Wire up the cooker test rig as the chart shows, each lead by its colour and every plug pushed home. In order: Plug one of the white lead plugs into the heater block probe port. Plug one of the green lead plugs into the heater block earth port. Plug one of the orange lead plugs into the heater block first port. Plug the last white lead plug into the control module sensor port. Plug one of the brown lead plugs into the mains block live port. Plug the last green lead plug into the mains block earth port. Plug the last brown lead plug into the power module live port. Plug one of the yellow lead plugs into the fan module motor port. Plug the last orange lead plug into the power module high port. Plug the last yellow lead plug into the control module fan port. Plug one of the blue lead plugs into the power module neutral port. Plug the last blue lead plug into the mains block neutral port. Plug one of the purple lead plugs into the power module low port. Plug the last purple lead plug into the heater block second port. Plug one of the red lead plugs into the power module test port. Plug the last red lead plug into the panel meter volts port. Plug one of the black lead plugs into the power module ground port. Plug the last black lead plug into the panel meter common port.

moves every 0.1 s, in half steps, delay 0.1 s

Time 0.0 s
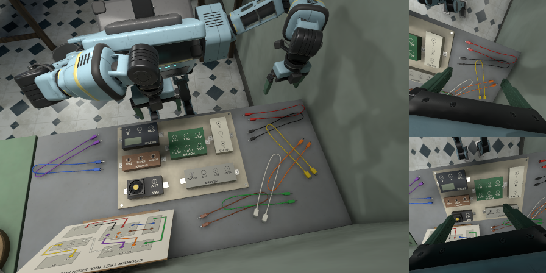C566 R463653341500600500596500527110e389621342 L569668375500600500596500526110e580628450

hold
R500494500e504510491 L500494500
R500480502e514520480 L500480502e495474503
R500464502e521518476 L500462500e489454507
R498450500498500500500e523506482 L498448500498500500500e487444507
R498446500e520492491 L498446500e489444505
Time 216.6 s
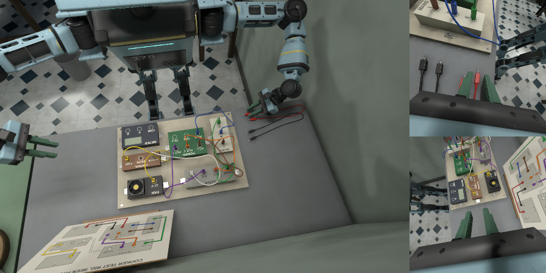C566 R383660310557582509516500401025e320638372 L550726383431571487482500598025e588655460

L499512502500496500500
L498510500500496500500
L498510500
L500510500
L500510500
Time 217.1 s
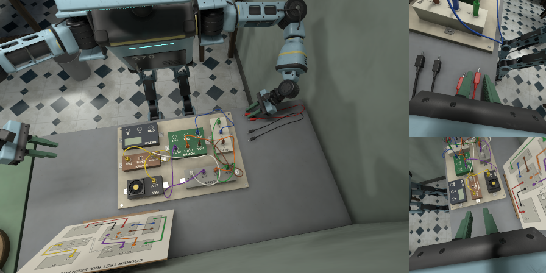C566 R383660310557582509516500401025e320638372 L550729383431571485479500598025e588655459

L500510500
L500500500
hold
hold
hold
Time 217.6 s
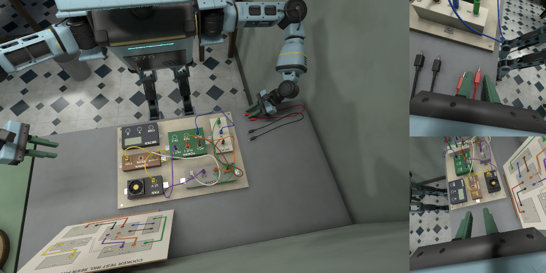C566 R383660310557582509516500401025e320638372 L550730383431571485479500598025e588655459

hold
hold
L500500500500500500475
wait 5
L500498500
L500484500
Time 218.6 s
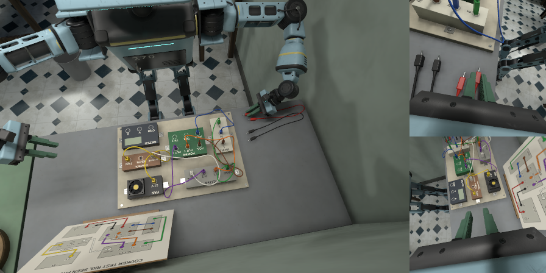C566 R383660310557582509516500401025e320638372 L550730383431571485479500598011e588655459

L500466500
L500452500
L500446498
L500462498
L500484500
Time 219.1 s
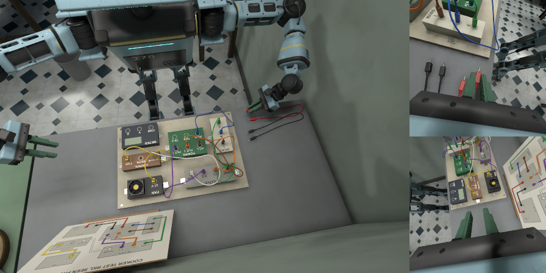C566 R383660310557582509516500401025e320638372 L550719383431571485479500598011e588655464

hold
hold
L484476494497504488500
L466450486494510477500
L452432479492516465500
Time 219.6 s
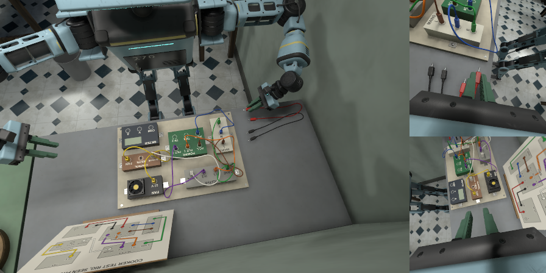C566 R383660310557582509516500401025e320638372 L547713382437576486483504598011e588654464

L445426476492518457500
L438432472491520453500
L431446467488520451500
L426464466488522451500
Re500500502 L422476465490522451500e490456363
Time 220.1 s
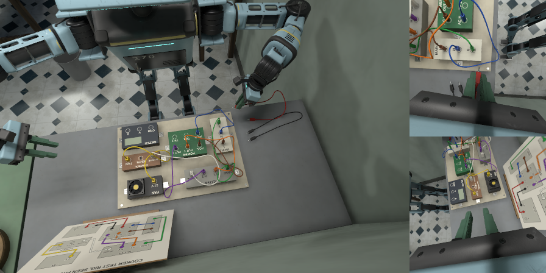C566 R383660310557582509516500401025e320638372 L530698374472595487506516599011e589649445

L421488463490520449500
L421494463488520449500
L422498465488520451500
L424498465489520453500
L421498463489520453500
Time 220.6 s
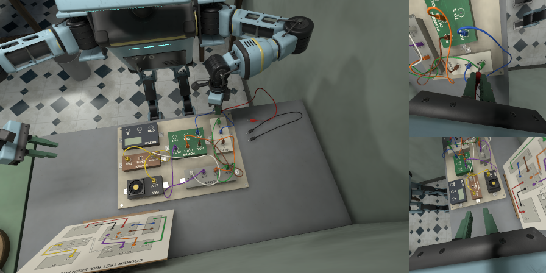C566 R383660310557582509516500401025e320638372 L509696365515596478532516593011e574636402

L417496464491520453500
L415496463490520451500
L411496462489520453500
L409506462489520455500e327466428
L411520464492518457500e319450455
